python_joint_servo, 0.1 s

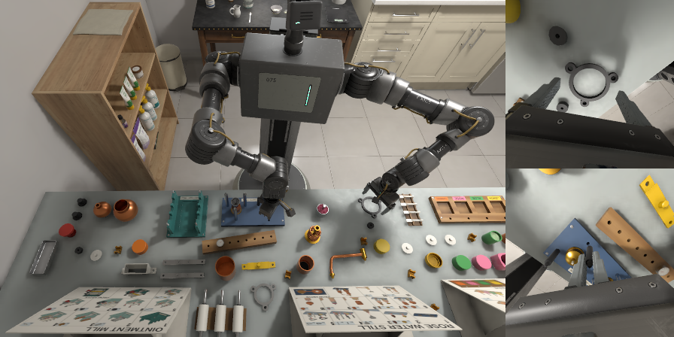R joints 96 0 -113 95 -66 4 117, 477 -16 107, 0 0 -100, 92 -39 0, 13. L joints 90 69 -121 123 -63 -17 87, 344 433 44, 0 0 -100, -80 -60 0, 104. Torso joints 727. Base. Camera 911 -43 1090, -54 -6 -84, -12 99 1
right.servo_j([1.683, -0.001, -1.979, 1.649, -1.158, 0.078, 2.043])
right.gripper.move(0.013)
left.servo_j([1.574, 1.211, -2.120, 2.153, -1.103, -0.289, 1.520])
left.gripper.move(0.104)
torso.move(0.727)
base.move(0.000, 0.000, 0.000)

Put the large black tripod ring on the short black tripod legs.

right.servo_j([1.663, -0.011, -1.986, 1.644, -1.151, 0.060, 2.041])
right.gripper.move(0.000)
